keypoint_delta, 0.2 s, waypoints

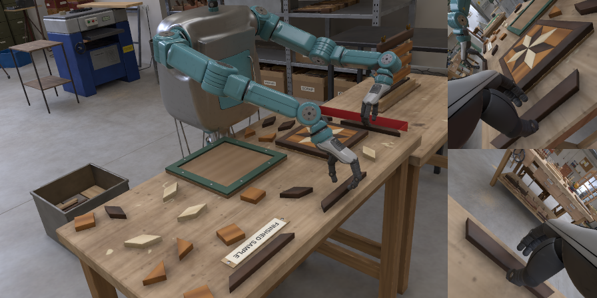R 274 648 1045, 0 100 0, 72 0 -69, 39, tips 15 20 124, 21 74 126, 4 74 125. L 481 648 1459, 0 100 0, 71 0 71, 39, tips 15 -20 125, 21 -74 126, 4 -74 125. Base. Camera 687, -5 43 90, 99 12 0

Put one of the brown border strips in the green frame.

R500514500503501496496501502t500500500i500499500m500500500 L500515500497500497504500503t500500500i500500500m500500500 B500500500
